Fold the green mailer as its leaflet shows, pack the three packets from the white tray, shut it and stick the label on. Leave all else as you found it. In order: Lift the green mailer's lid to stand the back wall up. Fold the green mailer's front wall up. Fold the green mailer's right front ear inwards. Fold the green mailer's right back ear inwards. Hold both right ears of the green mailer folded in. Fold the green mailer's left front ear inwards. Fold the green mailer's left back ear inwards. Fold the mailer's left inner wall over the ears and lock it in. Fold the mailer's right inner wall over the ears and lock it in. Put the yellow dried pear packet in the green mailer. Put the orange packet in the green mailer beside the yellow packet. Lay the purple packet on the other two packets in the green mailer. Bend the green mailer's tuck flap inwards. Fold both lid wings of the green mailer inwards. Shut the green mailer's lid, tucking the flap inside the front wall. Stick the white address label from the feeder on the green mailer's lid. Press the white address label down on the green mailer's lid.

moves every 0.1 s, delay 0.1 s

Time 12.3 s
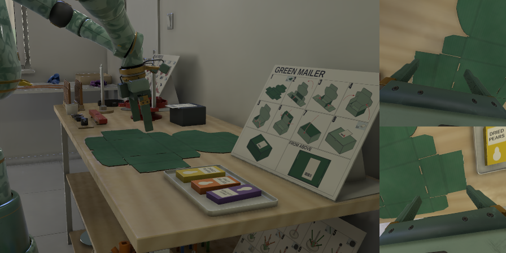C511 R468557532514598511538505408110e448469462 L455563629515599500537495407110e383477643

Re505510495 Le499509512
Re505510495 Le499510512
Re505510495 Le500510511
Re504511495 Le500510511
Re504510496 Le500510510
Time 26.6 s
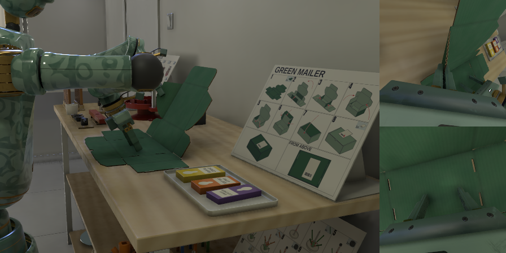C511 R457582572540590517538500407070e473518503 L476547623552575460473469409003e384528672

R497509497
R497505493498498503500
R501495483497491503500
R507486471495482503500
R515487464493470503500
R518494461491460504500
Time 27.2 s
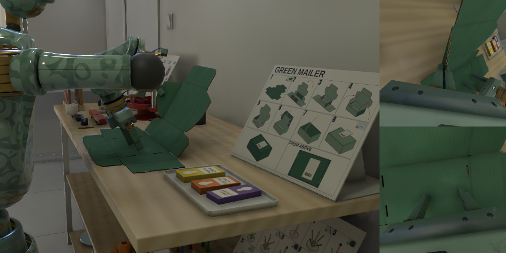C511 R458579566535592518549499413070e474517493 L476546623551576459472469409002e385527672

R520500459490455504500
R521501459491454504500
R521500458491454504500
R521500457491454504500
R521500457491454503500
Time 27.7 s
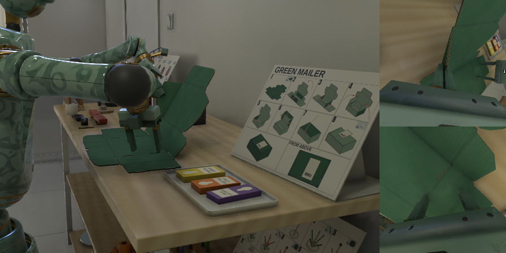C511 R470578544511597522597494476070e468522460 L476546623550576459472469409002e385527672

R519502459491457503500
R513509472493471502500
R506517487496486501500
R501520496498495500500
R500517500
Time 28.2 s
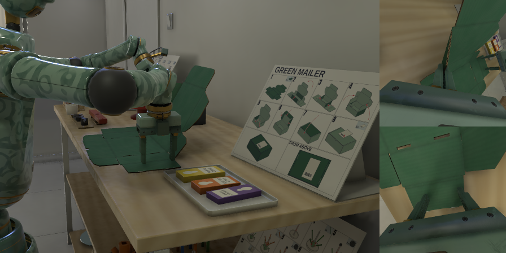C511 R478580528496599513594500535070e463524451 L476547623550576459472469409002e385527672

R500514500
hold
L501501501501500500500
hold
hold
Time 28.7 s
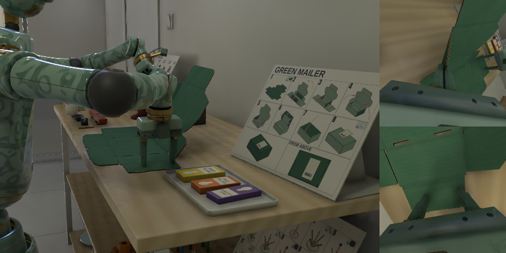C511 R478583527495599511593500537070e464525451 L476547623551576459472470409002e385527672

L493498499501511491500
L484497497501521483500
L479499496501526480500
L478499494503527480500
L478500493505527481500
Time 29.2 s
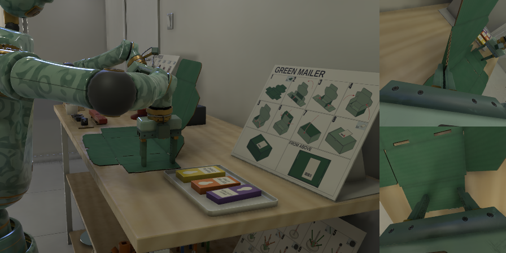C511 R478583527496599511593500537070e464525451 L470545622555564447446479418002e376533674

L478502492507526481500
L479504491508526481500
L479506490509526480500
L479507489512525480500
L479509488514523481500
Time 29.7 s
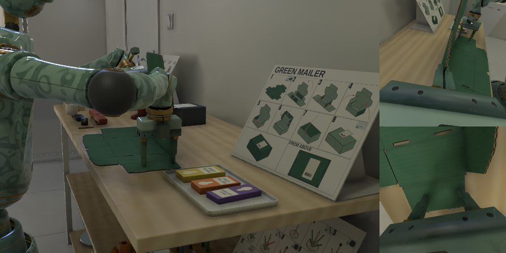C511 R478583527496599511593500537070e464525451 L458545620549551430414515451002e366541675

L479511487516522481500
L479513487517522481500
L480515486519520482500
L481517485520518482500
L482520485521516483500e493500501
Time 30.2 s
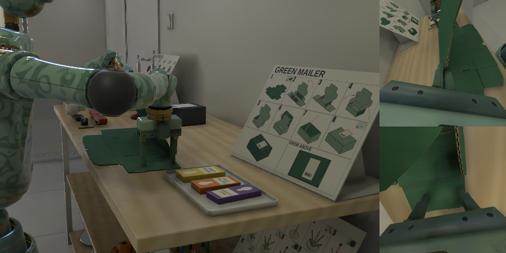C511 R478583527496599511593500537070e464525451 L446548616541556428417555495002e359543675

L484522485521515485500
L486523485520513487500
L488522485519511489500
L493518488511507495500
L499513491502503503500
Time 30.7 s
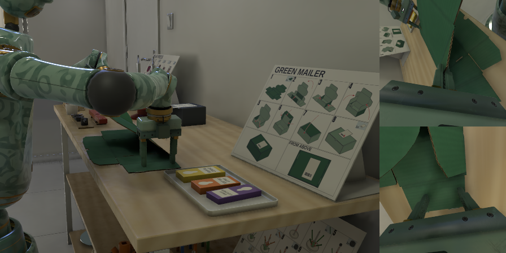C511 R478583527496599510593500537070e464525451 L436556611543569442440570539002e354543676

L508503496491495512500
L517495500481489519500
L522489503477484521500
L525487504478482519500
L528487504481482520500
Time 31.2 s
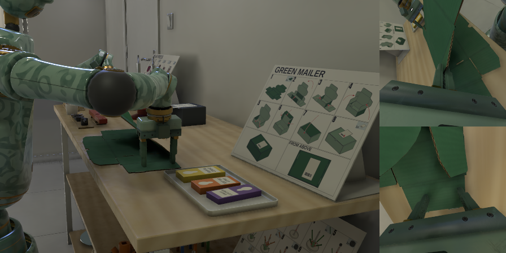C511 R478583527496599510593500537070e464525451 L440553613538563432426565519002e356543676

L531489504483483523500
R499512500 L533491505485485525500
R499509500 L534493505487486527500
R499501500 L537495505489489529500
R498495500 L536498505490492528500
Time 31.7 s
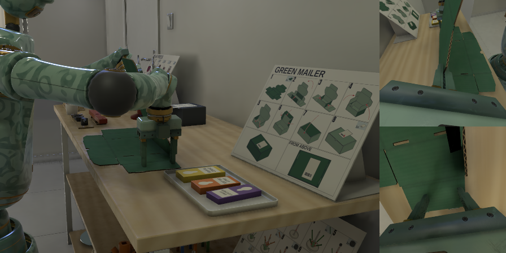C511 R478583527496599510593500537070e464525451 L454546619533554423406528479002e369541675

R498494500 L523500502495496518500
R498495501 L507499501
hold
hold
hold
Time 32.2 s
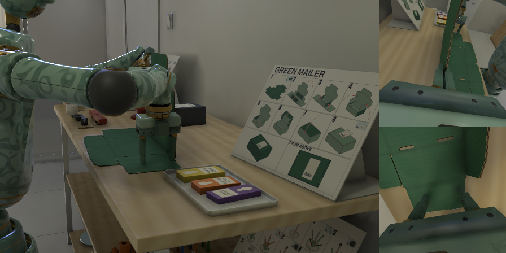C511 R478581527496599511593500537070e464524451 L463545620525554420404500471002e381537671

hold
L500501501
L500502501
hold
L499501500
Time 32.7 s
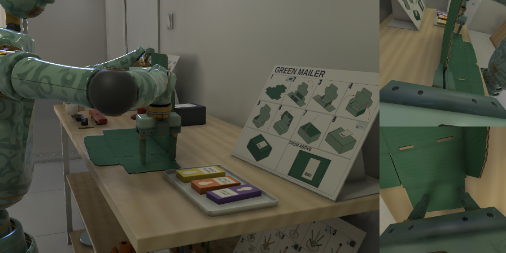C511 R478581527496599511593500537070e464524451 L464545621525554419404500471002e382538671

hold
hold
R495492498500500500460 L499499505501500500540
R490486497500500500460 L498496512501500500540
R485489500499500500460 L496492519501500500540
R481495503498500501463 L495491523501498502540
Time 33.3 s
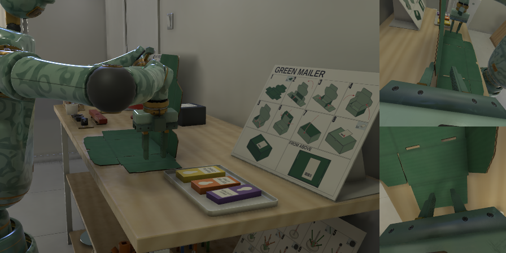C511 R475577527496599511593499537030e463522449 L463544624525554420404500471042e381537672

R478499504498501502500 L488495516505491508540
R478499504498501502500 L480499504509482515519
R478498504498500501500 L471503492514474522500
R478499504498500501500 L467507485516468527500
R479500504498501502500 L474512479515465526500
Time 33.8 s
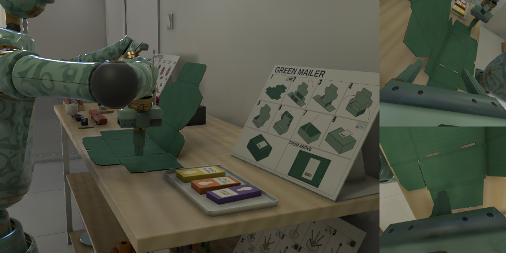C511 R465576529494600508593503537000e464521452 L455543628530569434416486447096e371529677

R479499504498501502500 L486517474514464523500
R479499505498501502500 L500522467513465519500
R479499505498500501500 L510526462513464516500
R479499504498500501500 L514527460513464515500
R478499504498501502500 L514527460512464514500
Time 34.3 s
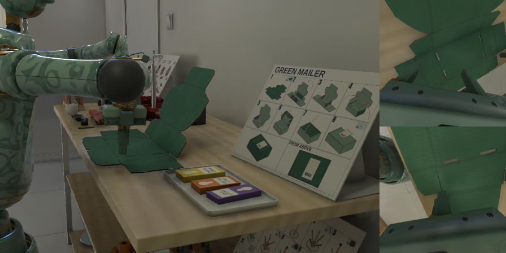C511 R452576531492600504593506535000e467519457 L451555610527594478482483403096e383518674

R478498504498501502500 L512527462512466512500
R478498504498500502500 L510527465510470511500
R479499504498500501500 L508526476506481507500
R478499505498501501500 L507526486
R478498506498501502500 L505526492
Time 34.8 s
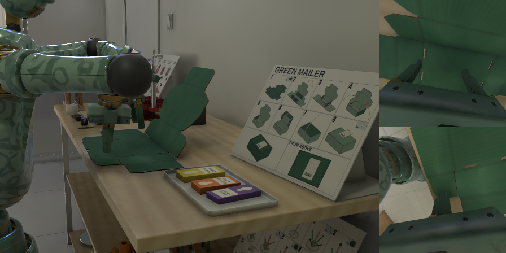C511 R441575533489599500594510534000e470517464 L458570594512599505532501405096e411509652

R479498505498500502500 L505525493
R479499504498500501500 L504523494
R480499504498501501500 L502520495
R487499503 L500511497
L500503499
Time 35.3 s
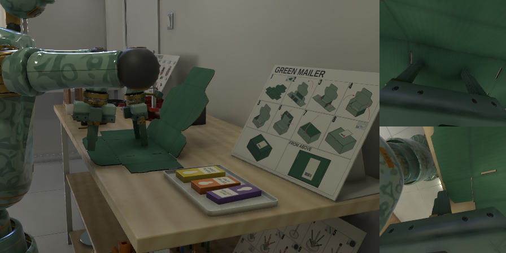C511 R430575535487599496594513532000e473514474 L460582591512599505532500405096e414517648

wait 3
L500501500
L500502500
L500503500
hold
L500504500
L503504502
L506504503500499500500
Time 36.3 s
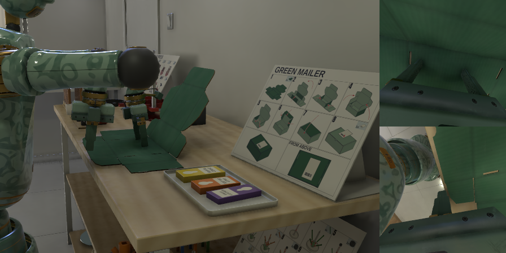C511 R430575535487599496594514532000e473514475 L460582591512599504532500405096e414518648

R500500500 L509504505
L510504506500498500500
L511504507
L509504506500499499500
L506504504
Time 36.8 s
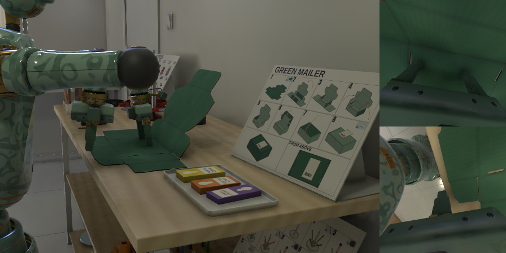C511 R429575535487599496594514532000e473514475 L464582593511599504534500406096e415518648

hold
hold
R497507511500499500500 L501506501
R494514521500498500500 L501507501
R493516523500498501500 L500508501
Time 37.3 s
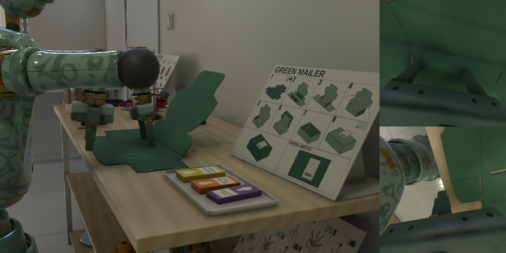C511 R429575536487599496594513532000e473515477 L465582593512599505534500406096e415518648

R494514519500498501500 L500509500
R497509511500499500500
hold
hold
hold
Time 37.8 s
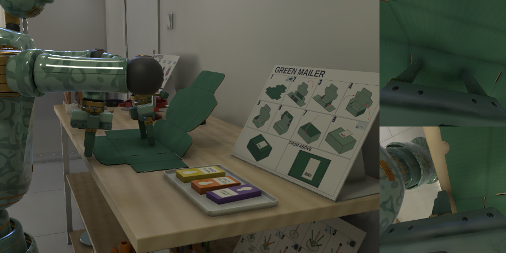C511 R426582544487599495593514535000e474520488 L465582593513599505534500406096e415518647

hold
hold
hold
R502500500
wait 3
R501501501
R502503501
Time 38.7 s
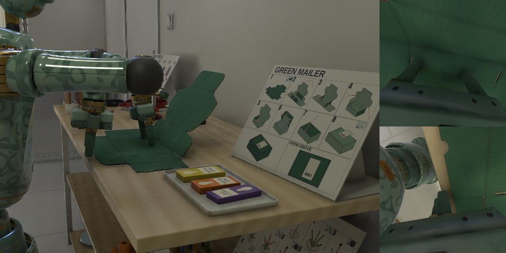C511 R426582544487599495593514535000e474520487 L465582593513599505534500406096e415518648

R503505502
R504505502
R505504502
R507503502
R510503503
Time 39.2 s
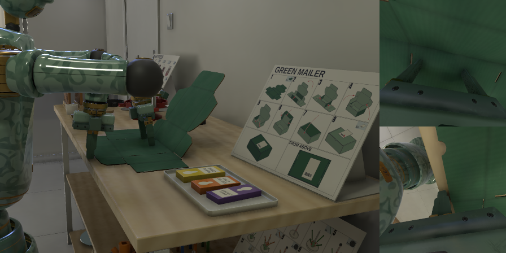C511 R427583545486599495593515535000e474521487 L465582593513599505534500406096e415519647

R512502503
R511502503
hold
hold
hold
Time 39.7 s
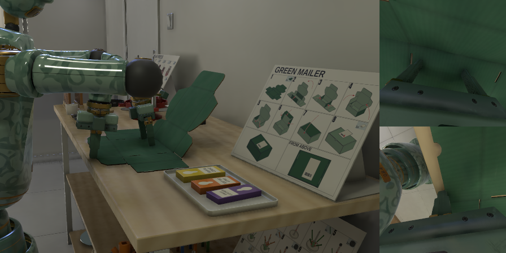C511 R429583546485599495592515535000e474521487 L465582593513599505535500406096e415519648

R503497501500500499500
R505493502
R506488503501500498500
R507485504
R508484504
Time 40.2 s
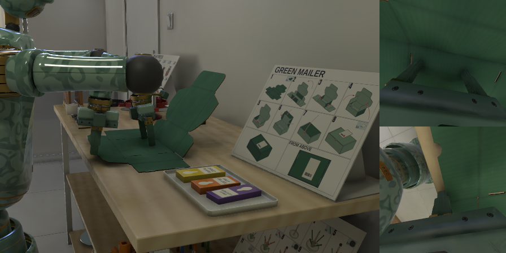C511 R430580546486599495593515535000e474519487 L465582593513599505535500406096e415519648

R508484504
R506484504
R502487502
R496497500
R490509497501500499500
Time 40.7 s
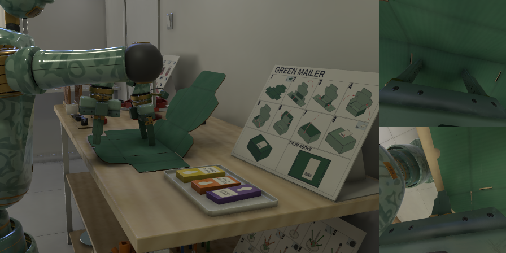C511 R432573547487599495593514535000e474512486 L466582593513599505535500406096e415518647

R489521496501500498500
R491527497501500497500
R495518498
hold
hold
